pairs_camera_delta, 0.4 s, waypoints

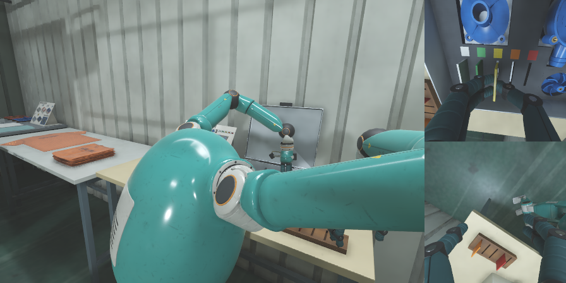R 359 233 553, -2 97 25, -99 1 -11, 96, tips 0 -57 146, 12 56 147, -12 56 147. L 355 184 1056, 6 99 11, 55 -13 83, 0, tips 0 8 145, 12 -7 146, -12 -7 146. Base. Camera 511, 1 -97 -25

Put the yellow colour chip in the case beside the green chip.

R: position x=+0 y=+0 z=+0 grip=+1 thumb thumb_x=+0 thumb_y=-1 thumb_z=+0 index index_x=+0 index_y=+1 index_z=+0 middle middle_x=+0 middle_y=+0 middle_z=+0 | L: position x=-1 y=+8 z=+2 thumb thumb_x=+0 thumb_y=-19 thumb_z=-10 index index_x=+0 index_y=+15 index_z=-7 middle middle_x=+0 middle_y=+15 middle_z=-8 | base forward=+0 left=+0 turn_left=+0.0
